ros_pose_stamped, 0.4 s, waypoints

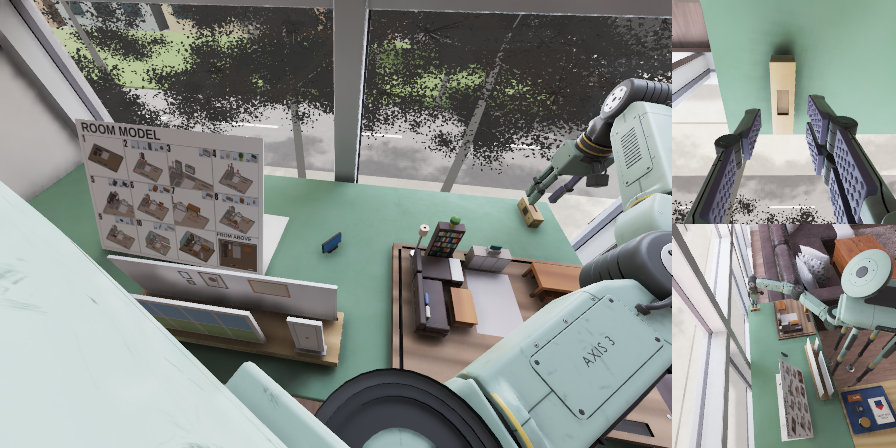R 923 -123 82, 12 7 -99, -42 91 1, 41. Base. Head 34 48. Camera 221 44 515, 55 37 -74, 56 -83 0
pose: {position: {x: 0.9228, y: -0.1227, z: 0.0822}, orientation: {x: -0.216, y: 0.974, z: 0.019, w: 0.066}}
gripper: {position: 0.0412}
base: {forward: 0.0000, left: 0.0000, turn_left: 0.000}
head: {pan: 0.594, tilt: 0.838}

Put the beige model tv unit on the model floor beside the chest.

pose: {position: {x: 0.9258, y: -0.1224, z: 0.0325}, orientation: {x: -0.221, y: 0.973, z: 0.015, w: 0.070}}
base: {forward: -0.0001, left: -0.0001, turn_left: 0.000}
head: {pan: 0.591, tilt: 0.837}
